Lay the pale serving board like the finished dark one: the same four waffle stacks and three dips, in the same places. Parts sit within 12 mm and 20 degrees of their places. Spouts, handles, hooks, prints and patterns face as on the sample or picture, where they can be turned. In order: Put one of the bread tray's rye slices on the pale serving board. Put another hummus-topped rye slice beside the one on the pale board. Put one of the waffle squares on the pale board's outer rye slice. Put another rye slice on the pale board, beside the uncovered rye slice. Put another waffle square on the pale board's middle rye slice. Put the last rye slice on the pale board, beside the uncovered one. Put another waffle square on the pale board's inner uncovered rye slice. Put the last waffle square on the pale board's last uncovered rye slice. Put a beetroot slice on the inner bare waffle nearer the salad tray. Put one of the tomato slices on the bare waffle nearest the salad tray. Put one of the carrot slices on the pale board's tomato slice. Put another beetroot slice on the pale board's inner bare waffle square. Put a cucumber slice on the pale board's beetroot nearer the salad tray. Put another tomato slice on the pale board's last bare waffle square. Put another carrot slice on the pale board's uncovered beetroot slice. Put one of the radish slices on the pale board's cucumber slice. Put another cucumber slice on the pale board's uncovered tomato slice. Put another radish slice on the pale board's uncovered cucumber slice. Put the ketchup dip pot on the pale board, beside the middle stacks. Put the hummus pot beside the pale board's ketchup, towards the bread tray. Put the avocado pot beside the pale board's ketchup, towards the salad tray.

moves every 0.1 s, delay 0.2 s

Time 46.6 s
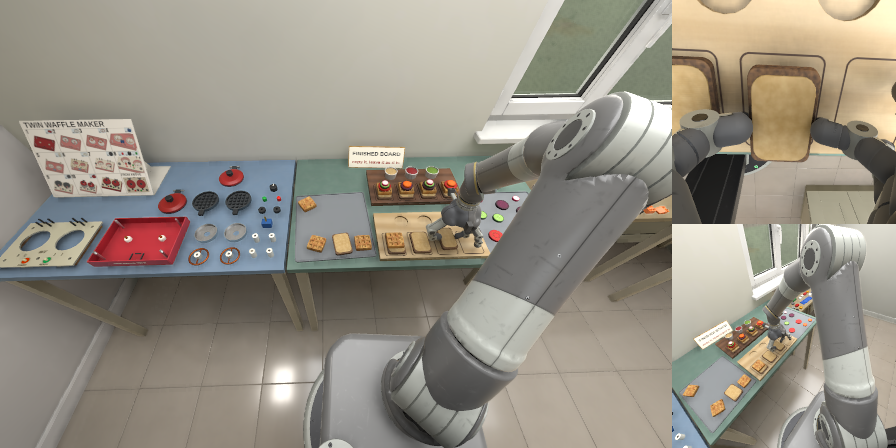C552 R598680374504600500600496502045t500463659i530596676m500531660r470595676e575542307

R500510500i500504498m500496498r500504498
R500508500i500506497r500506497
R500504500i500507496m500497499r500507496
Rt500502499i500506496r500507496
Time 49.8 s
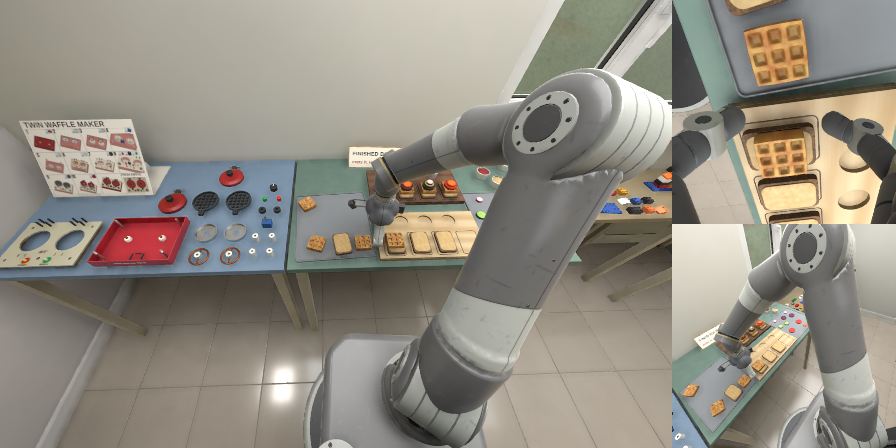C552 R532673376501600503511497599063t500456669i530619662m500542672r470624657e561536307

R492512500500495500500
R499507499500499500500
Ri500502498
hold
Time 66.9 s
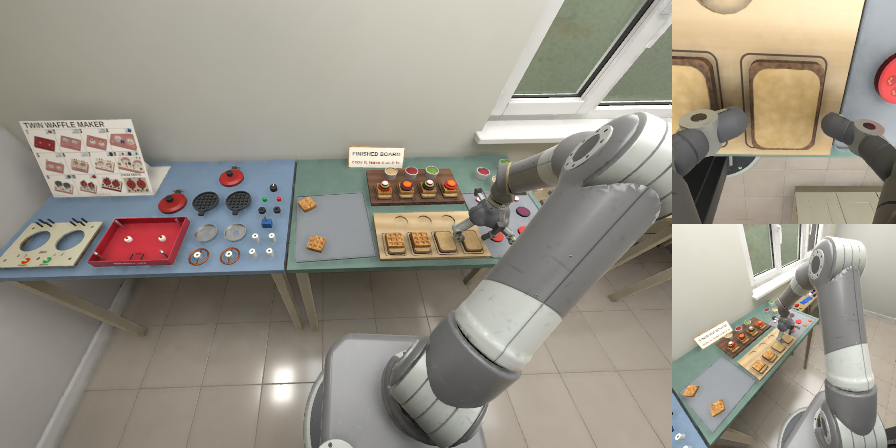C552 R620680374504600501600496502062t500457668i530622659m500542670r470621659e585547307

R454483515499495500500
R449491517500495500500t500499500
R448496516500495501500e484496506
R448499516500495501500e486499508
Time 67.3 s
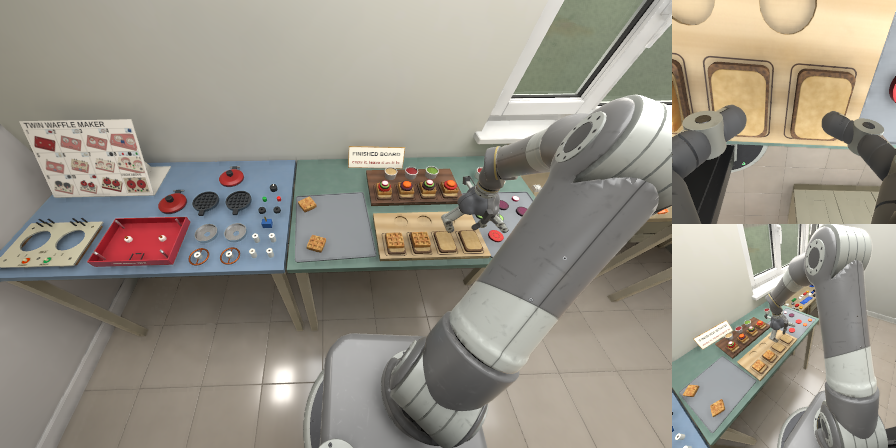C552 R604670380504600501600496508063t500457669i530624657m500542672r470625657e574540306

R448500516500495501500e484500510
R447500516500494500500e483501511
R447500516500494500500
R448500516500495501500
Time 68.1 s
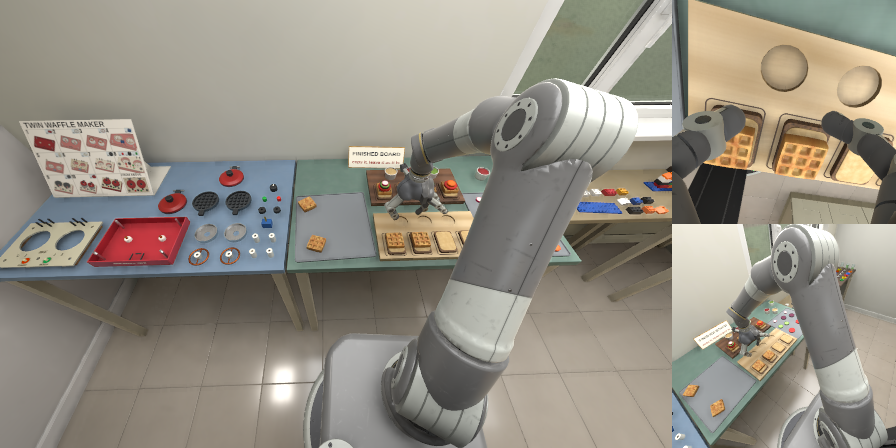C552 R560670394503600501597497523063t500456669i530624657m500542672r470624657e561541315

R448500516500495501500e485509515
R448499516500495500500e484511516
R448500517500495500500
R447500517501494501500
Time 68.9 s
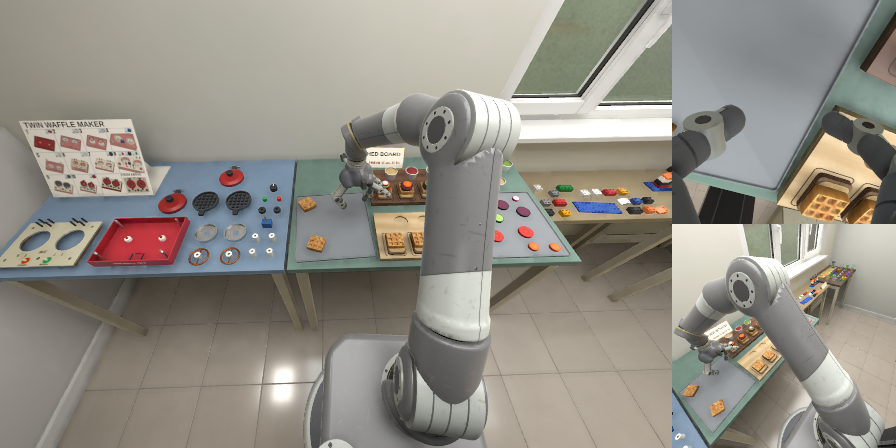C552 R514670409503600501592497539063t500456669i530624657m500542672r470624657e543550329

R449502516501495501500e475522516
R449504516500494500500e473527517
R450509516500495500500e471529515
R457516513501496501500e474529514
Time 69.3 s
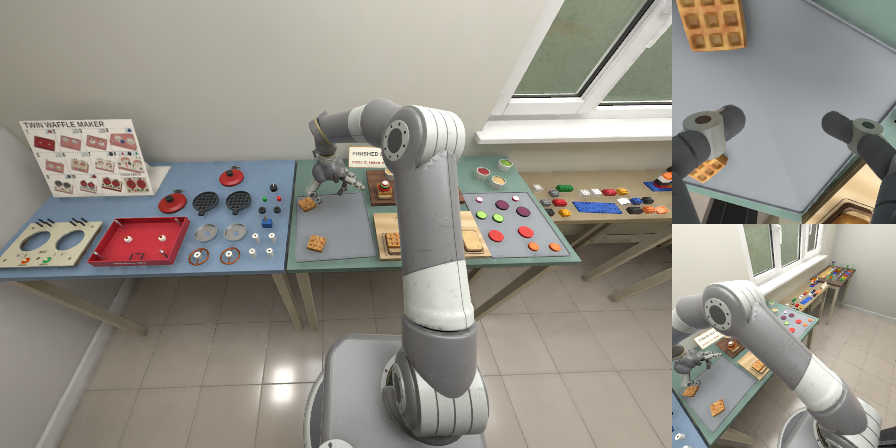C552 R491670417502600501589497546063t500456669i530624657m500542672r470624657e531559337

R468520510501497501500
R482518506501498500500
R493513503
R499506500
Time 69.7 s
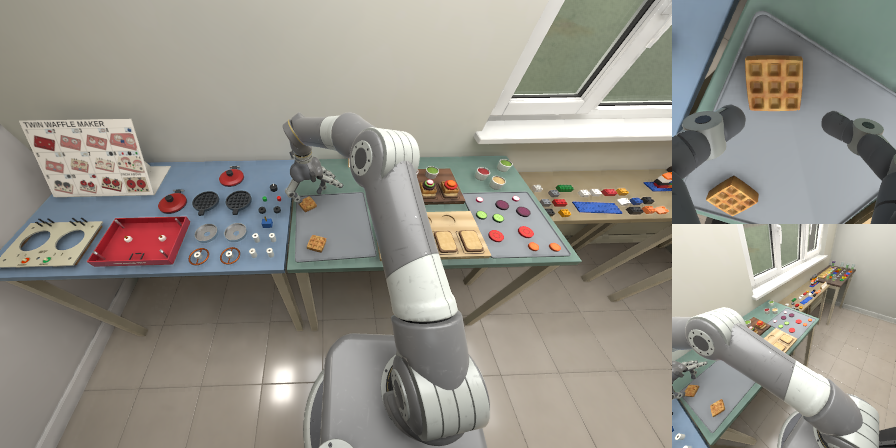C552 R471677423502600501586497552063t500456669i530624657m500542672r470624657e518574344

R501502500500500501500
R501500500
hold
R500501500
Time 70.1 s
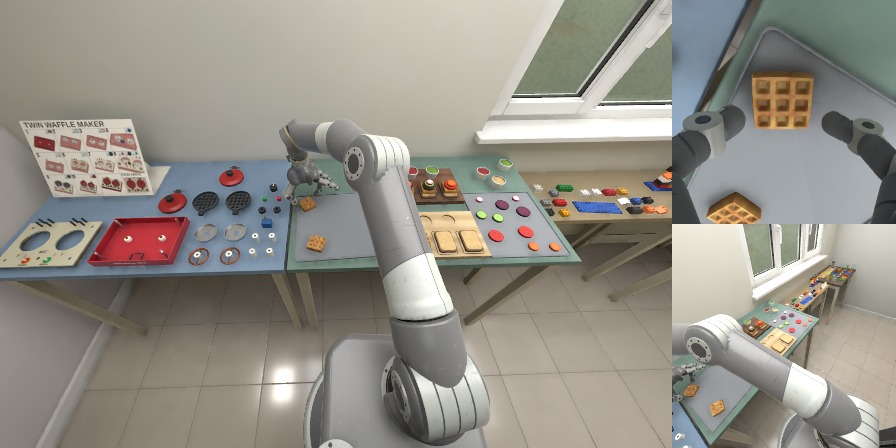C552 R471680424502600501585497552063t500456669i530624657m500542672r470624657e518575344

R500508500500498501500
R500516500500497501500
R501517501
R500513501
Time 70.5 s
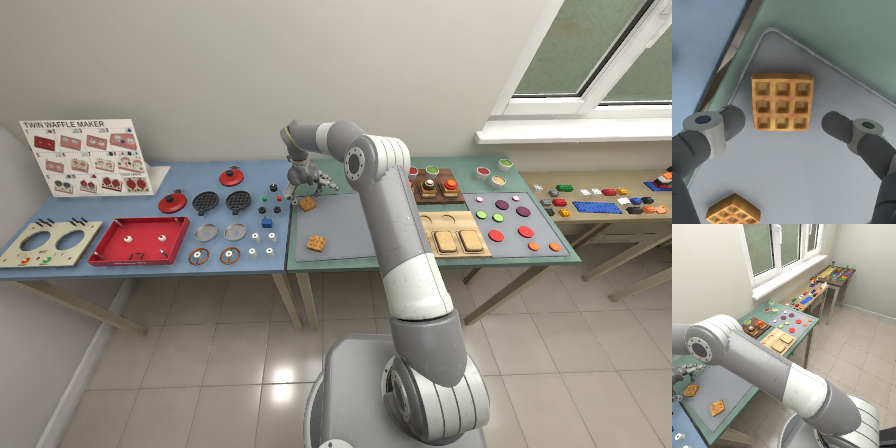C552 R470681424502600501585498553063t500456669i530624657m500542672r470624657e518576345

R500507500
hold
hold
R500501500t500502498m500496494
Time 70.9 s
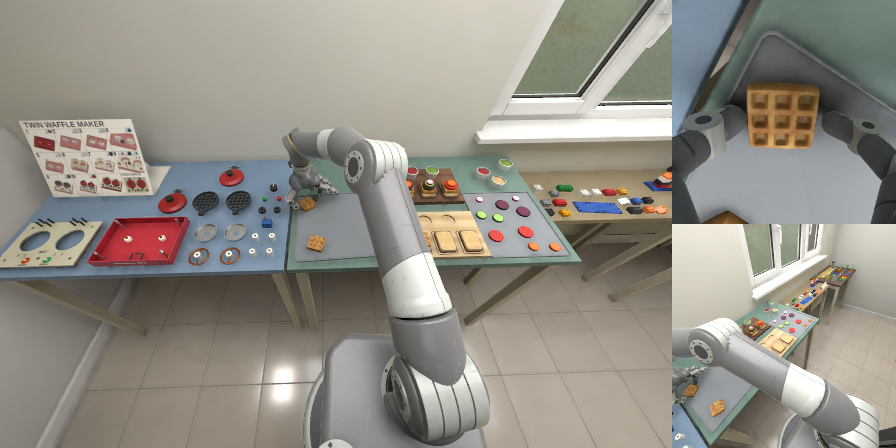C552 R471687424501600501584498554063t500456669i530624657m500542672r470624657e518579346

R500503500t500509491m500488488
R500503500t500512489m500488489
R500502500t500509493m500501501
R500501500t500502502i500498502m500499503r500497502
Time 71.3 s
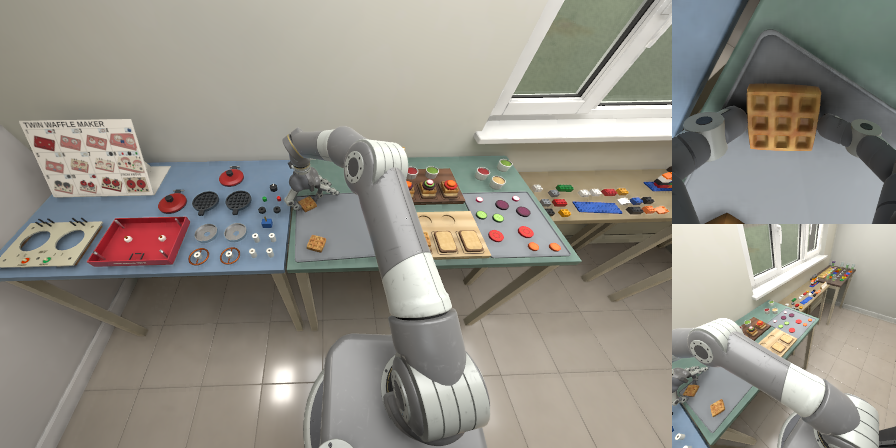C552 R471688424501600501584498554054t500459665i530624657m500537664r470624657e518579346

Rt500498506i500495504m500496503r500494505
Rt500496506i500493506m500492498r500493506
Rt500499502i500492506m500493497r500492506
Rt500502499i500492506r500492506
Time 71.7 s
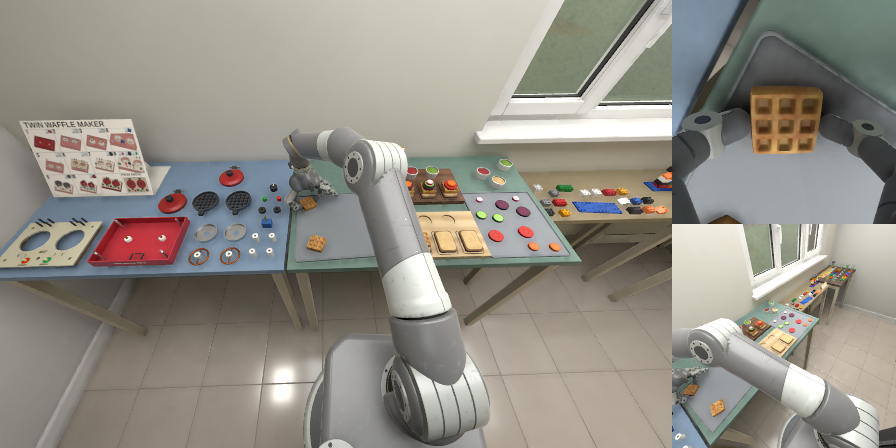C552 R471688424501600501584498554054t500461665i530621659m500537666r470621660e518579346

Rt500504497i500492506m500497497r500492506
Ri500493505r500492505
Rt500503498i500493504r500493504
Ri500493505
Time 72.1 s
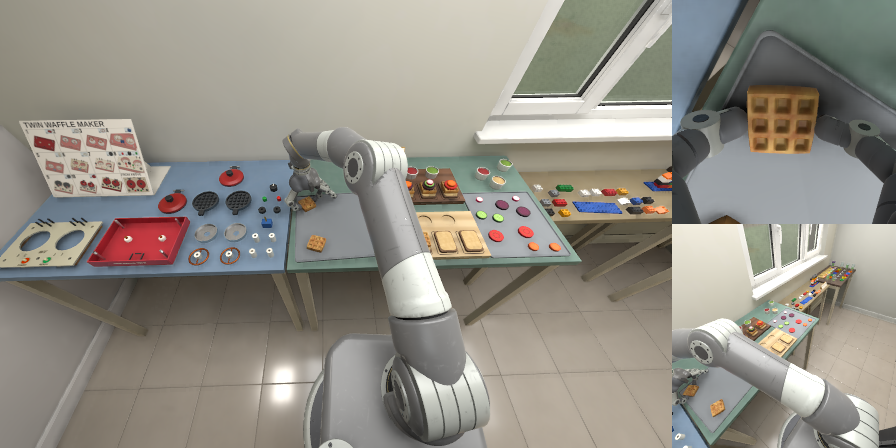C552 R471688424501600501584498554052t500460665i530611667m500535663r470611668e518579346

Rt500502499r500496502
hold
R500498500
R500496500
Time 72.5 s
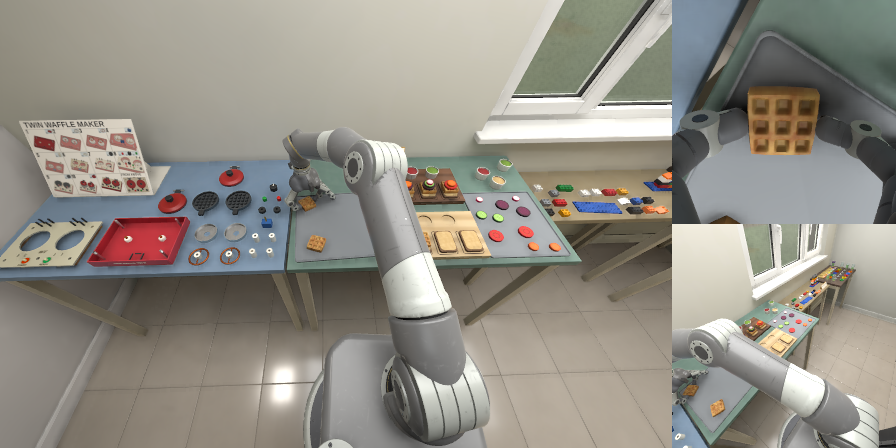C552 R471688424501600501584498554052t500460664i530605671m500535663r470604671e518579346

R500492500t500503498m500496498
R501487499
R506478497499498500500
R513470495499497500500
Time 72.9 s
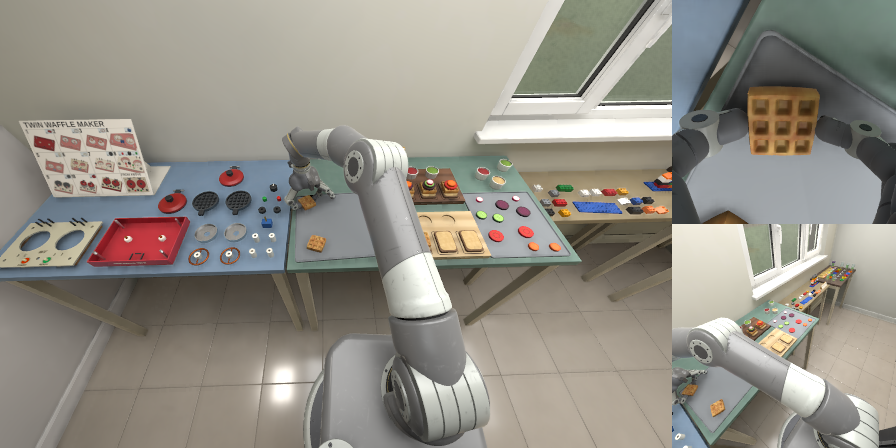C552 R471686424501600501584498554051t500461664i530604672m500535663r470604671e518579346

R525467491500495500500
R536470486500492500500e531466486
R545477484500490500500
R548484483499489500500
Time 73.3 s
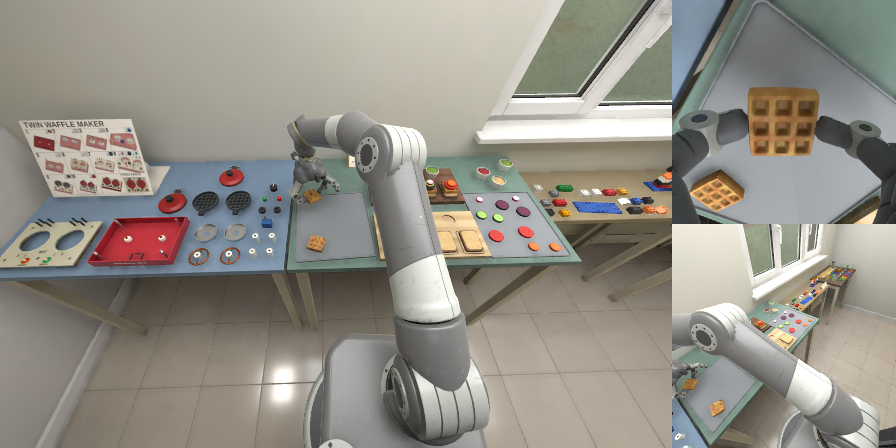C552 R479674421501600501580498560051t500461663i530604672m500535662r470604671e523569342

R549490481499489500500
R549493481499489500500
R550496481499489500500
R550498482499489500500
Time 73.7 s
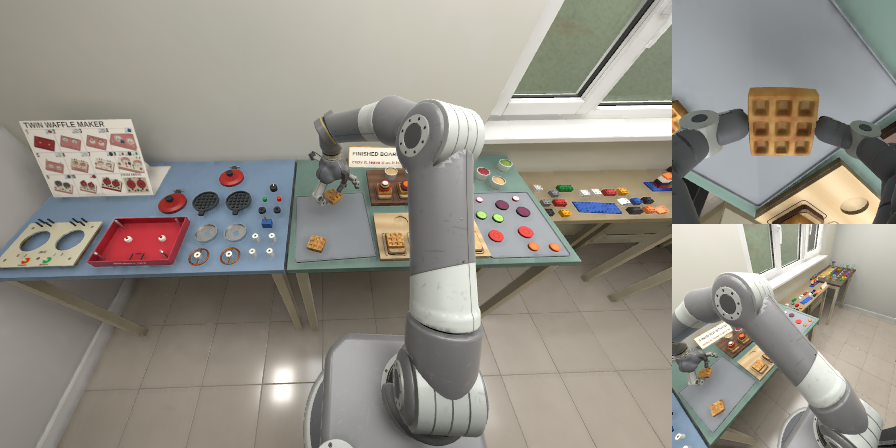C552 R499667412501600502569498572050t500461663i530604672m500534662r470604672e538555334

R550500481499489499500e530486482
R550500481499489499500
R550500481500489500500
R550499482500488500500
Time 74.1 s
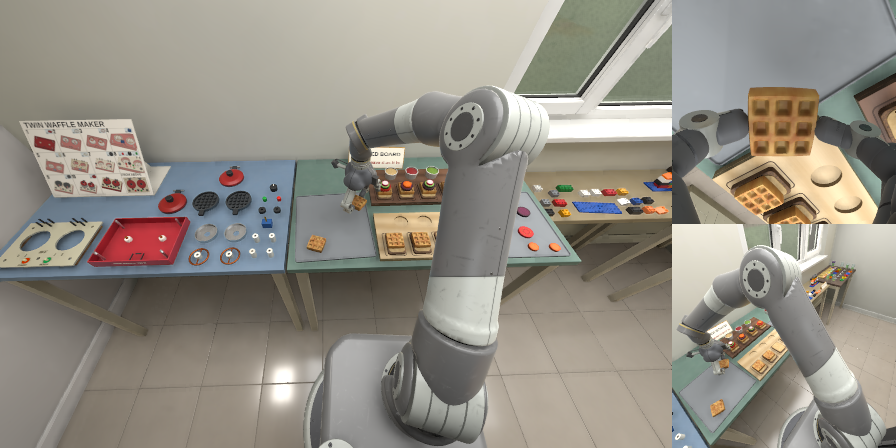C552 R524667403501600501554498584050t500461663i530604672m500534662r470604671e554546323

R550499481499489500500
R550500481499489500500
R550500482499489500500
R550500481499489499500e523496481
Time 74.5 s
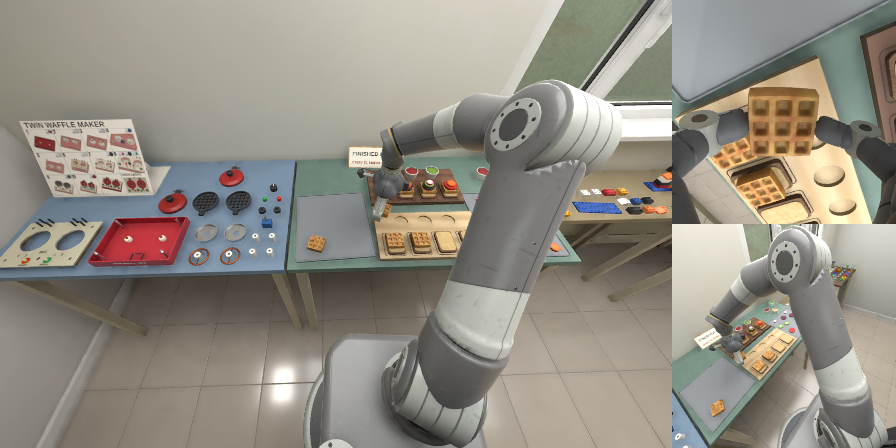C552 R546667394500600502538498593050t500461663i530604672m500534662r470604672e564541314

R550500481500489499500
R550500482500489500500
R549500482499489500500
R550503481499489500500
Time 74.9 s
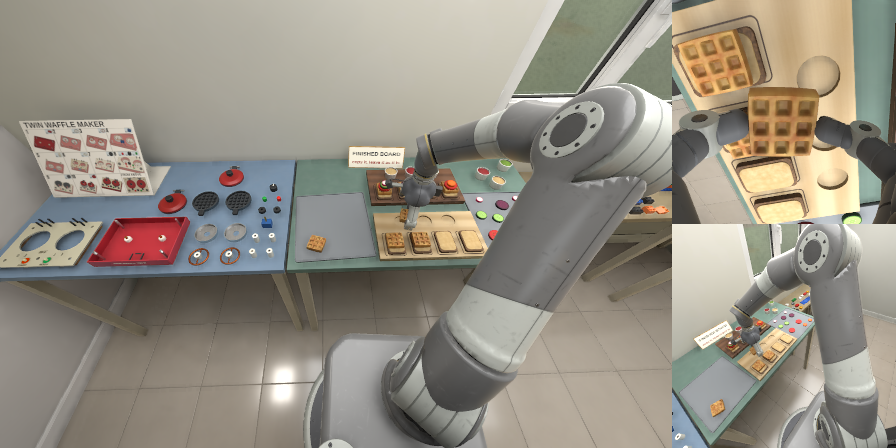C552 R565667387500600502523498597050t500461663i530604672m500534662r470604672e571540307

R549506481500489500500
R547511482500490499500
R538517486499492499500
R528521490499494500500
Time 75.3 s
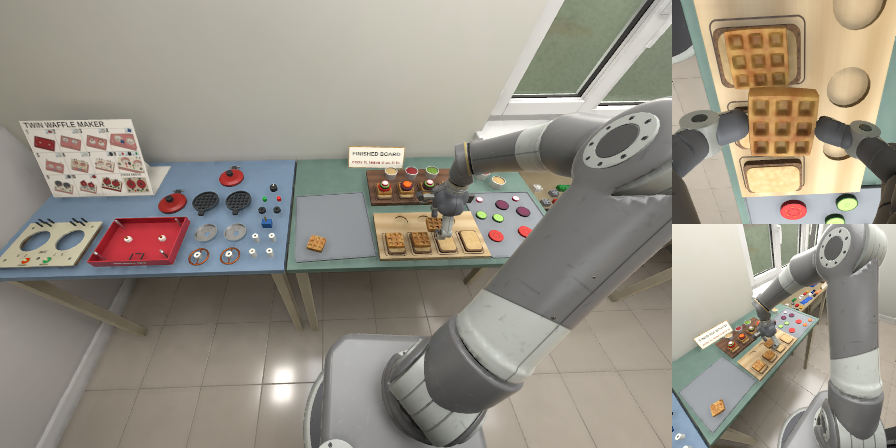C552 R589669378500600502504498600050t500461663i530604672m500534662r470604672e581540299

R516519494500497500500e515510501
R506513498500499499500
R500507499
hold
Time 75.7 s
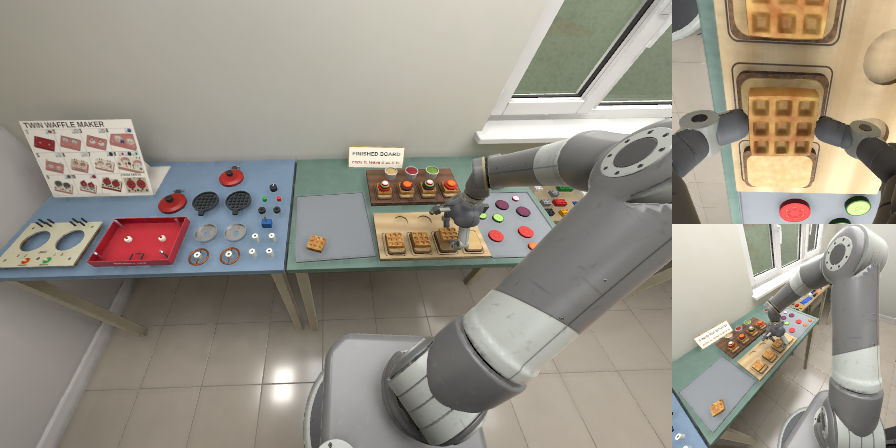C552 R597677374500600501498499600050t500461663i530604672m500534662r470604672e588544299

R500500500501500500500
hold
R500499500
hold
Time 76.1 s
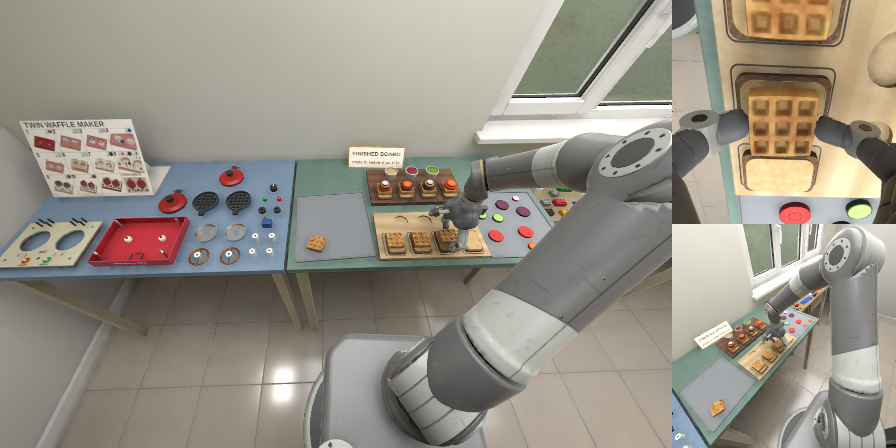C552 R597678374500600501498499600050t500461663i530604672m500534662r470604672e588544299

hold
R500505500
R499510500i500501499m500498499r500501500
R499510500i500502498r500502499
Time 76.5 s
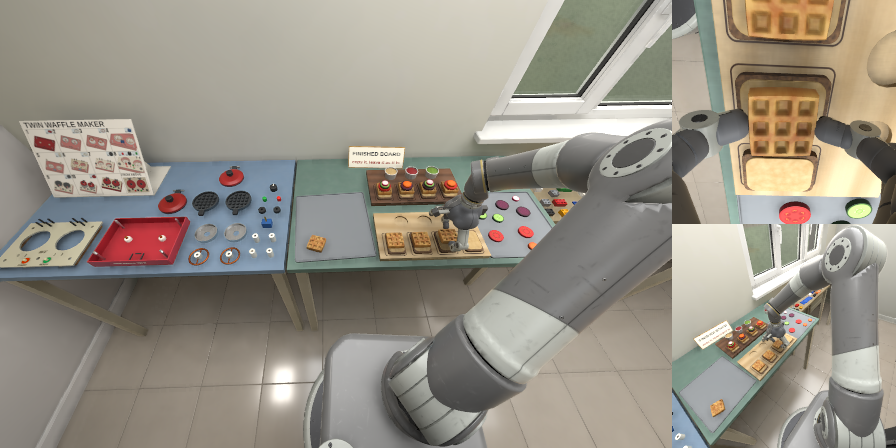C552 R597679374500600502498498600050t500461663i530604672m500534662r470604672e588545300

R500508500r500503498
Rt500502499i500503498r500503498
R500501500i500503498r500503498
hold
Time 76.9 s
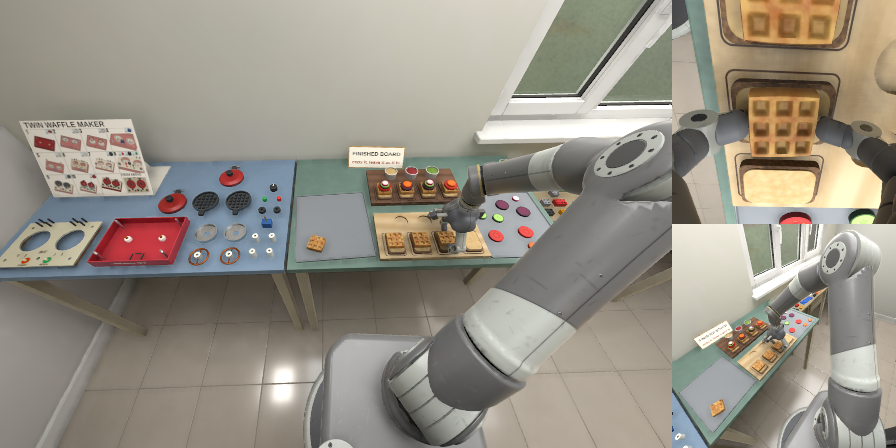C552 R597682374500600501498499600051t500461662i530606670m500535662r470606670e589546301

hold
Rt500501500m500499500
Rt500500501i500499501m500499500r500499500
Rt500499502m500501502
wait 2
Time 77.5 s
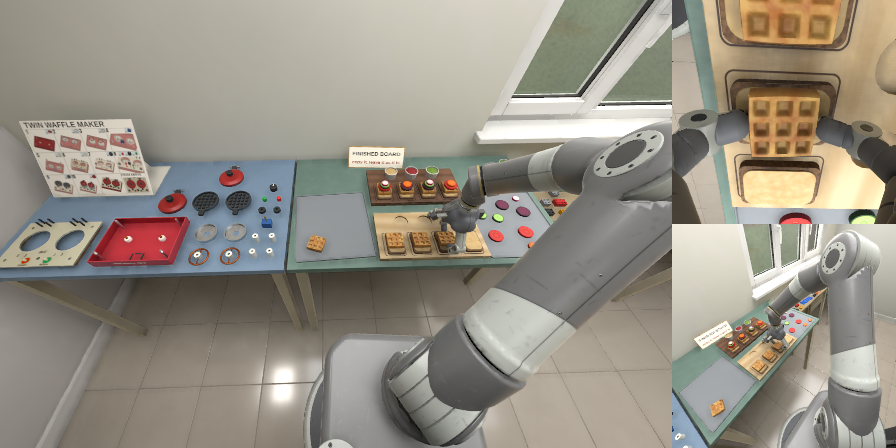C552 R597682374500600501498499600052t500461662i530608669m500536662r470608669e589546301

hold
hold
R500495500t500496504i500502499m500505508r500503499
R499489500t500494506i500509494m500506510r500508496
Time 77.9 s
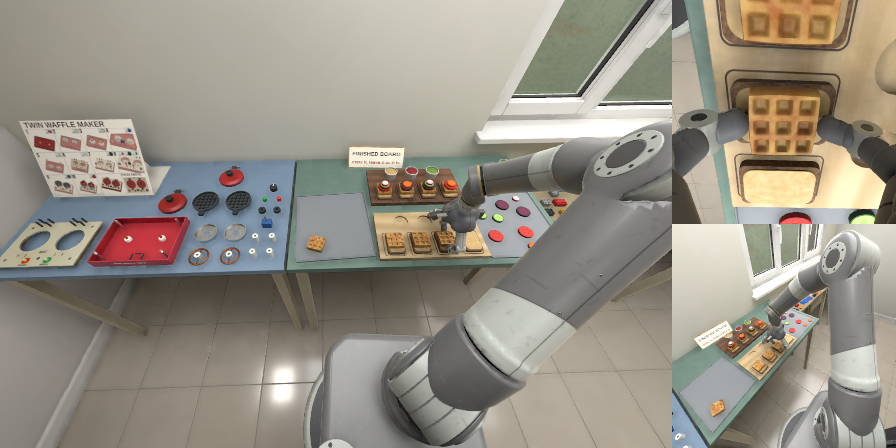C552 R597682374500600501498499600054t500460664i530607670m500537664r470607669e589546301

R492481500t500496505i500513491r500510494
R483477500500501500500t500499502i500513490m500501502r500512491
R469483500500503500500i500509493m500499499r500510492
R455492500500504500500i500505495m500499498
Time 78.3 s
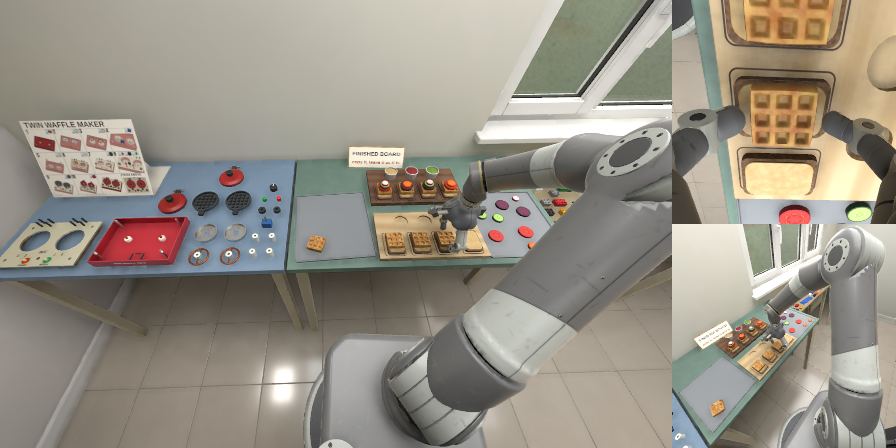C552 R595676374500600502499498600065t500455670i530617664m500543673r470615665e585542298

R448498500500504500500i500503497e480492505
R447499500500504500500r500502498e481494506
R448500500500504500500i500505496
R447500500500504501500i500505496
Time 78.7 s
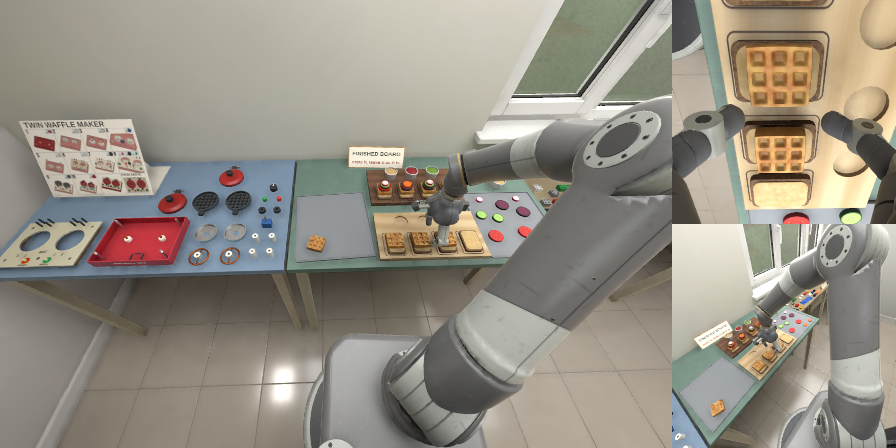C552 R578673375500600502504498600063t500455670i530622660m500542672r470623658e578538299

R447500500500504501500
R448499500500504500500i500501499
R448500499500504500500
R447500499500504501500e482500510
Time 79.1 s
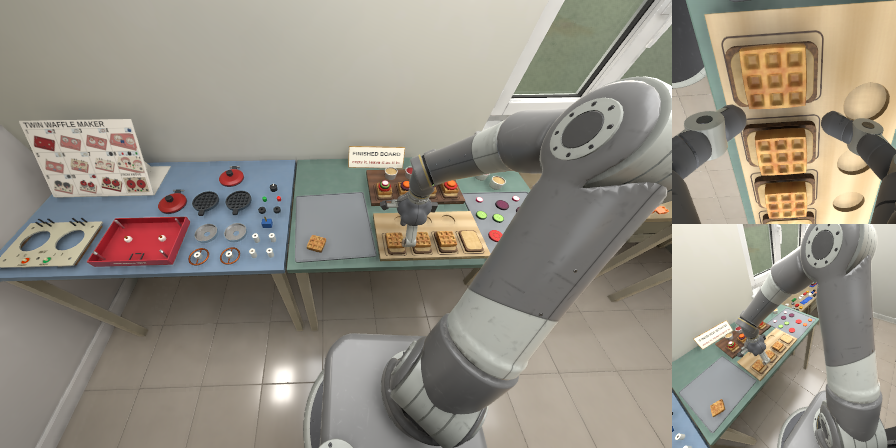C552 R552673375501600502511498599062t500456669i530624658m500542672r470625657e565536304

R448500500500505501500e483501511
R448500500500505501500i500502498e481502512
R447500500500504500500e479503512
R447500500500504500500
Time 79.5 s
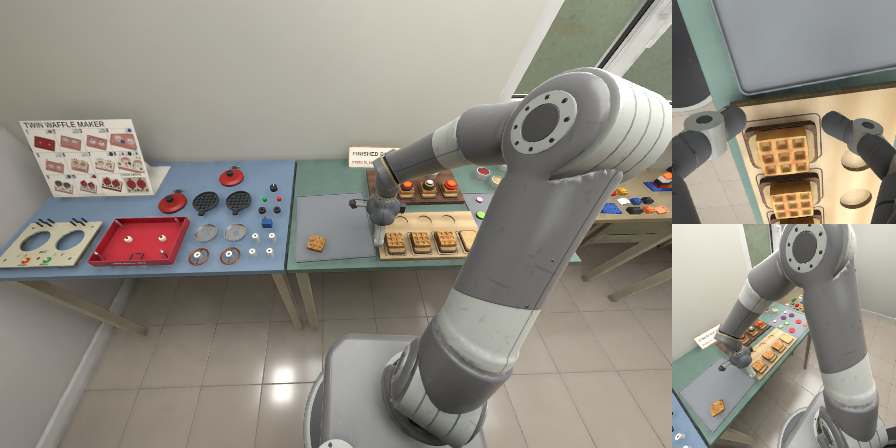C552 R529673375501600502518498598062t500456669i530623658m500542672r470625657e556536309

R448500500501504501500
R449500500501504501500
R448502500500504500500
R449505500500504500500
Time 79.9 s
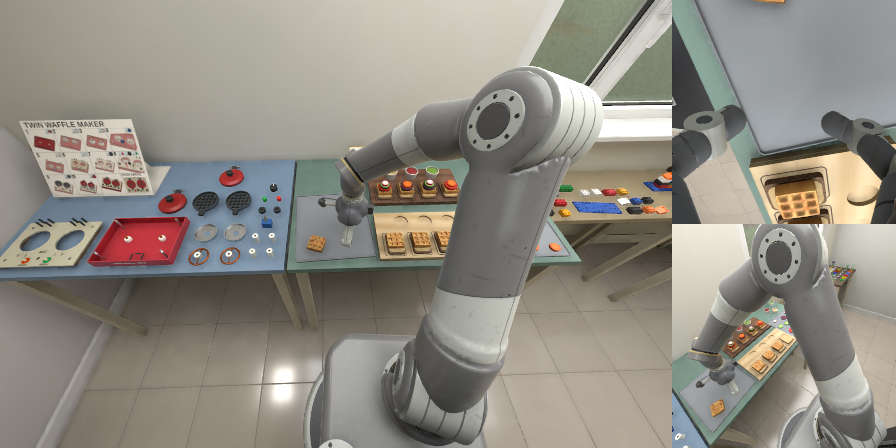C552 R506673375501600502525498597062t500456669i530623659m500542672r470625657e546538314

R457510500500503501500
R467513499501502501500
R482514500e490510512
R492511500e497508509
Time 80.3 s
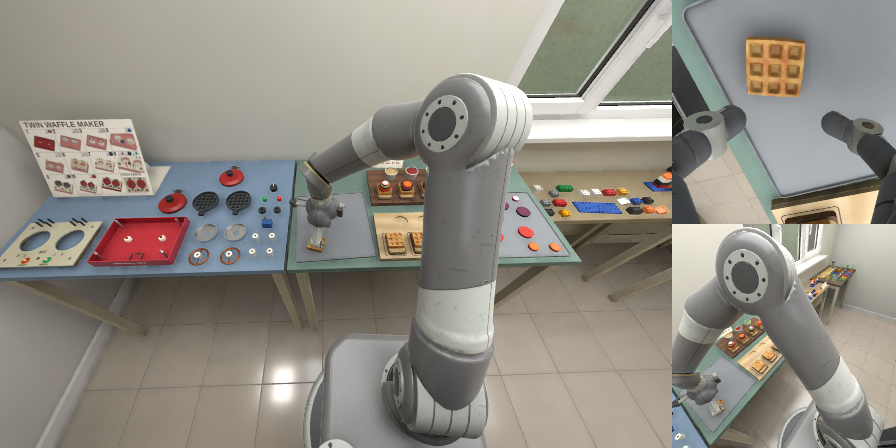C552 R487675375501600502530498595062t500456669i530623659m500542672r470625657e538541319

R499506500
R500502500
R500500500500501500500
hold
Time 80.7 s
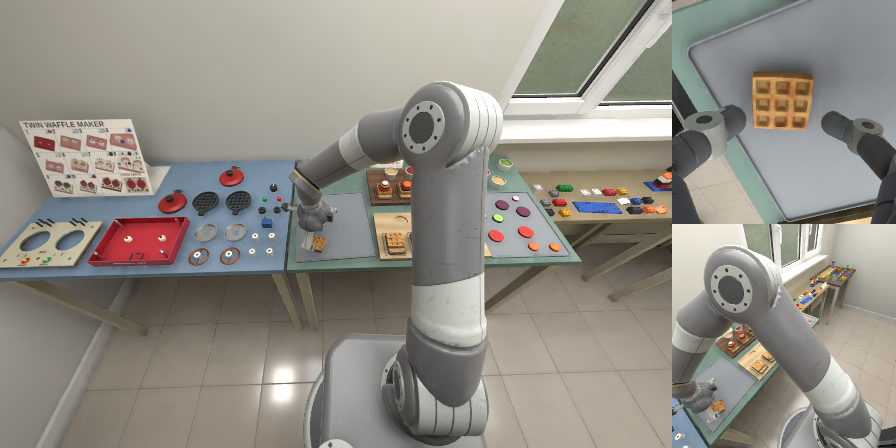C552 R482680375501600503531497595063t500456669i530623659m500542672r470625657e535545323

hold
R500508499
R500517499
R500518500
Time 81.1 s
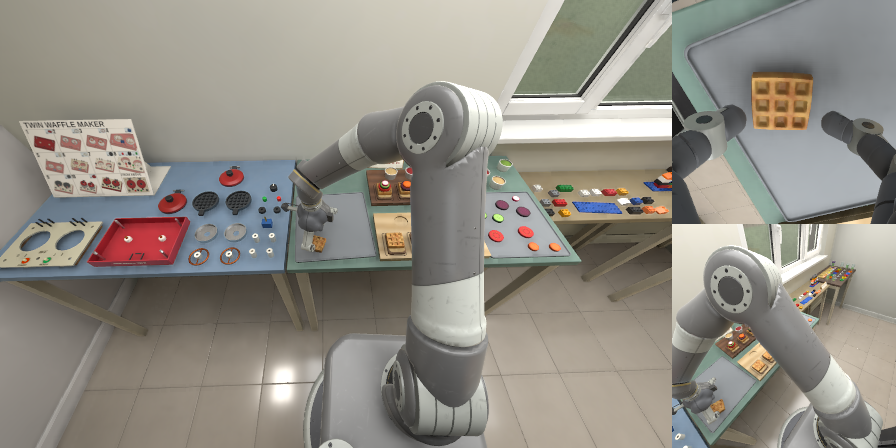C552 R482680376501600502531497595062t500456669i530623659m500542672r470625657e534545323

R500514500
R500507500
hold
hold
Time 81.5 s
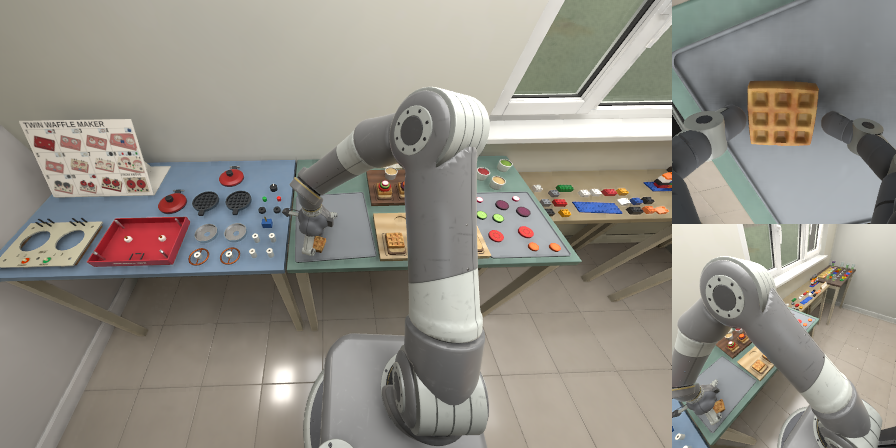C552 R482687375501600502531498595063t500456669i530623659m500542672r470625657e533548327

hold
R500501500t500504495i500502498m500492489
R500503500t500512489m500488489
R500503500t500511489m500489490
R500502500t500507497m500500502
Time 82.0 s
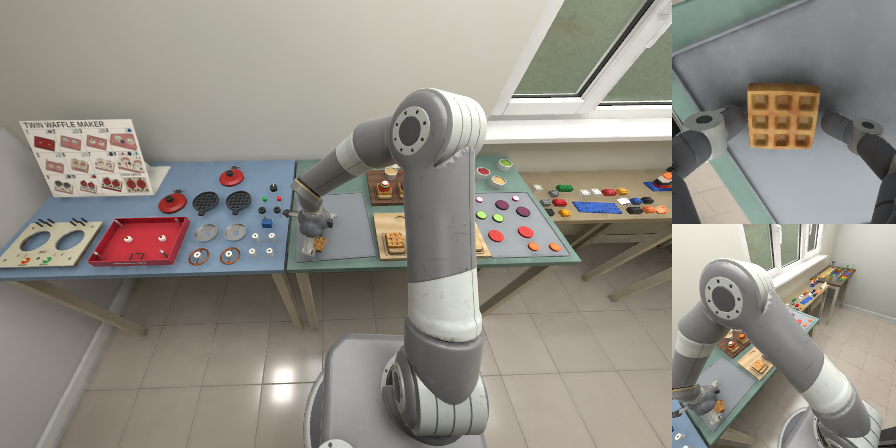C552 R482688375501600502531497595056t500458668i530623659m500537667r470625657e533548327

Rt500499505i500499500m500497503r500494505
Ri500496503r500493506
Rt500498503i500495504m500493498r500493506
Ri500497503r500492506
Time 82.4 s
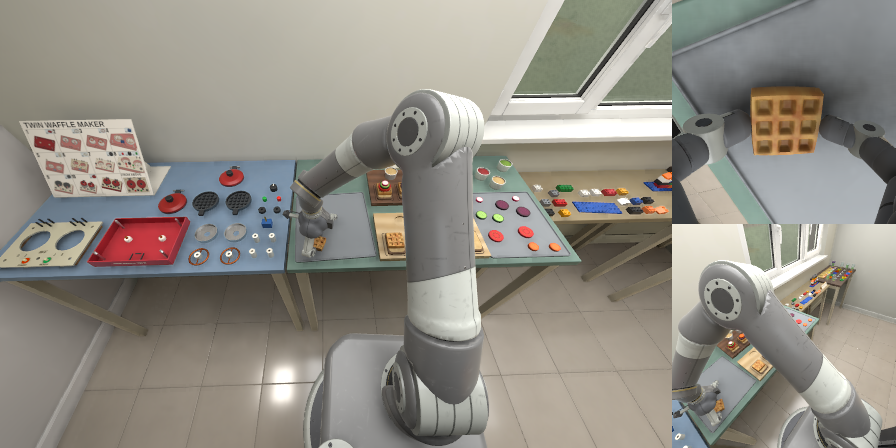C552 R482689375501600502531497595053t500463663i530621660m500539665r470624657e532549328

Rt500502498i500499501m500496497r500492506
R500501500t500503498r500492506
Ri500499500r500492505
Rt500503498r500494504
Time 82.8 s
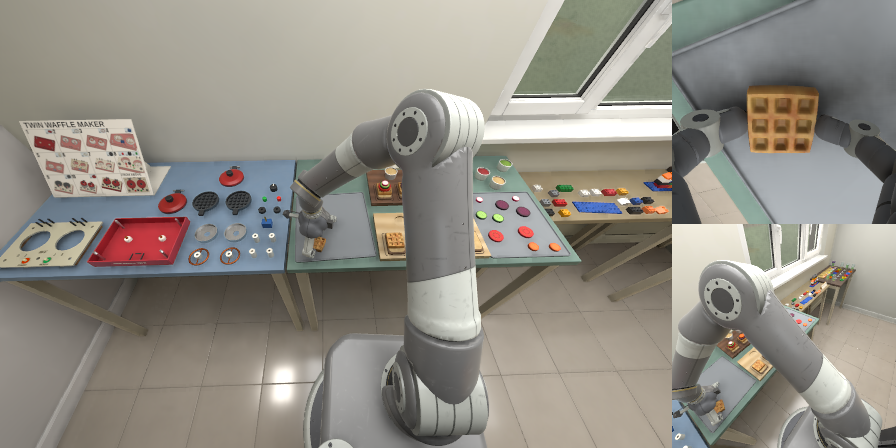C552 R482688375501600502531497595052t500459666i530614666m500535664r470614665e532549328

Rm500497498
Ri500495503r500496502
Ri500493504m500496498
R501498500
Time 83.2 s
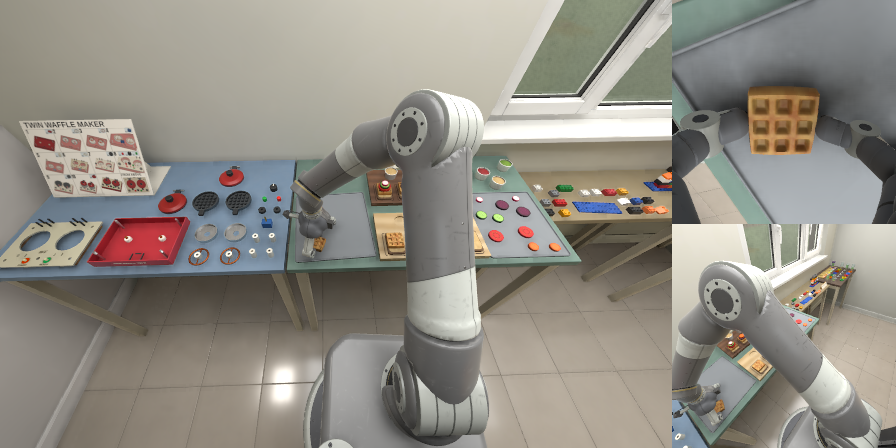C552 R481689376501600502531497595051t500461664i530612667m500535663r470606671e532549328

R501496500t500503498i500495503m500496498
R500492500
R501488500
R507479500
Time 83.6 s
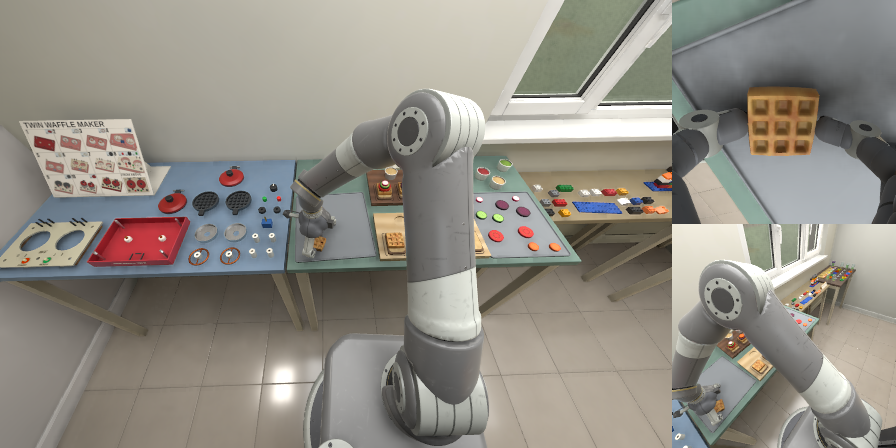C552 R482688375501600502531497595051t500460664i530606670m500535662r470603672e533548327

R516472499500499500500
R530473500500498500500
R543478501500497500500
R550485501499497500500e530487481
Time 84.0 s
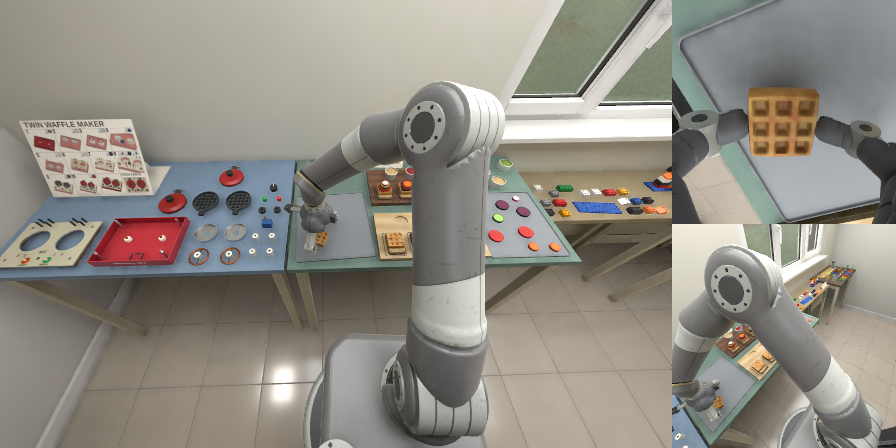C552 R485679375501600503531497595050t500461663i530604672m500534662r470603672e536543322

R552490500499496500500e529491484
R552494500499496500500e525492485
R552497500500497500500e523494486
R553499501500497499500
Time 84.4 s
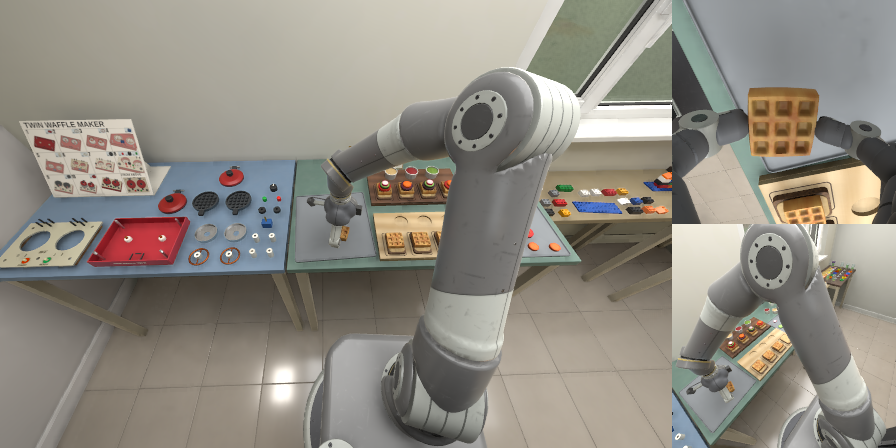C552 R508672375500600503525497597050t500461663i530604672m500534662r470603672e550536311

R553500501500496499500
R552500500499496500500
R552499500499497500500
R553499501500497499500
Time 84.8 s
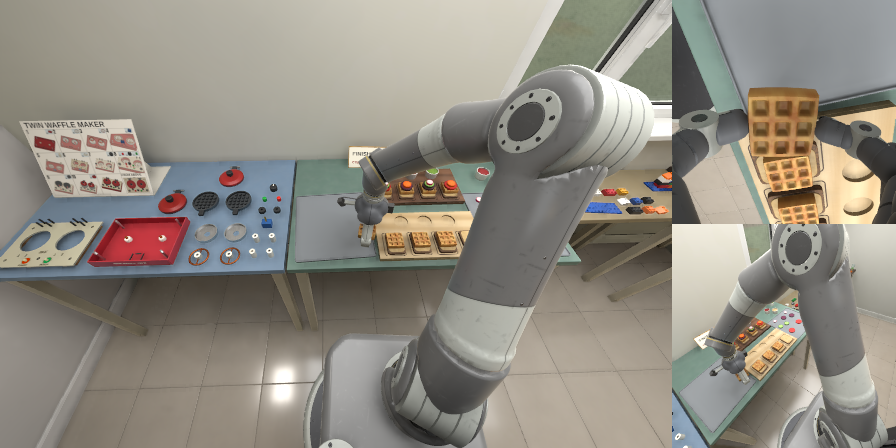C552 R532672375500600503519497598050t500461663i530604672m500534662r470603672e560535306

R553500500500497499500
R553500500500497500500e523504491
R553500500500496500500e524505491
R553500501500496499500e522505493
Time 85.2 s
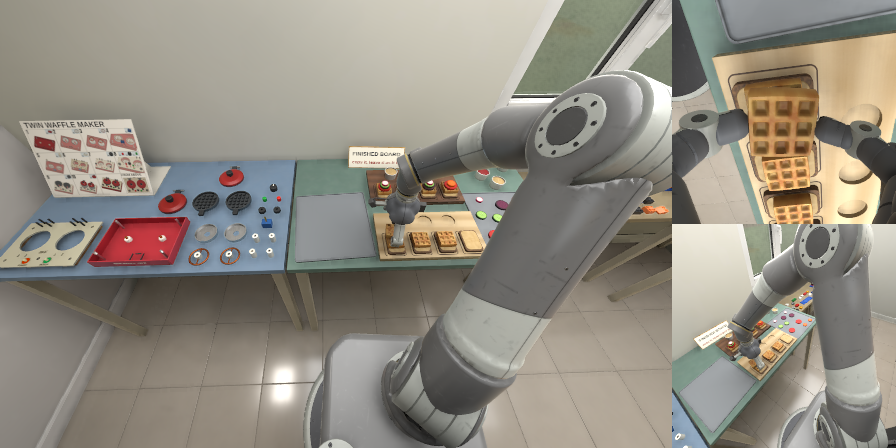C552 R555671375500600502514498599050t500461663i530604672m500534662r470603672e569536301

R552500501500497499500
R552500500500497499500
R552500500500496500500
R552500500500496500500
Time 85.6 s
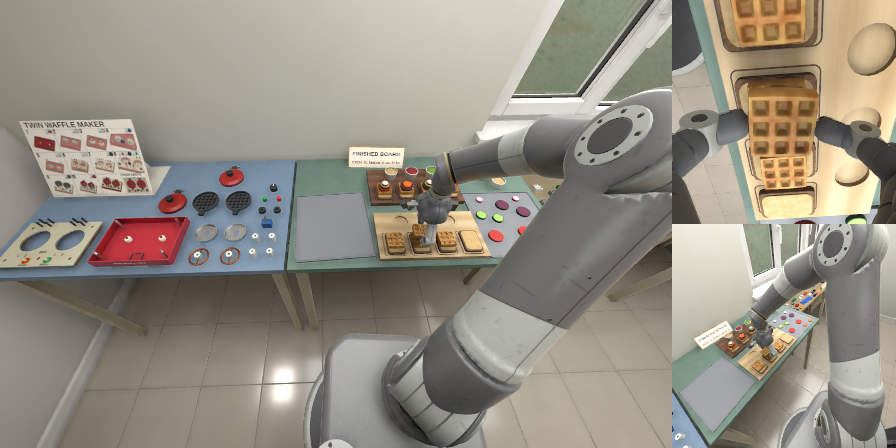C552 R578671375500600502509498600050t500461663i530604672m500534662r470603672e578538298

R553500500500497499500
R552501501500497499500e524513496
R550504501500496500500e525516497
R544509500500497500500e521516500
